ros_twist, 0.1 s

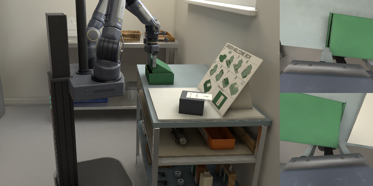R 381 -14 122, -1 -2 -100, -4 -100 2, 71. L 450 168 134, 0 1 -100, -26 -97 -1, 0. Base. Camera -332 -1600 554, 35 87 -34, 93 -37 2

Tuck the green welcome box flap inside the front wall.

right_twist: {linear: {x: -0.015, y: 0.010, z: -0.042}, angular: {x: 0.03, y: -0.02, z: -0.06}}
right_gripper: {position: 0.070}
left_twist: {linear: {x: -0.019, y: 0.005, z: -0.041}, angular: {x: 0.00, y: 0.00, z: 0.00}}
left_gripper: {position: 0.000}
cmd_vel: {linear: {x: 0.000, y: 0.000}, angular: {z: 0.00}}
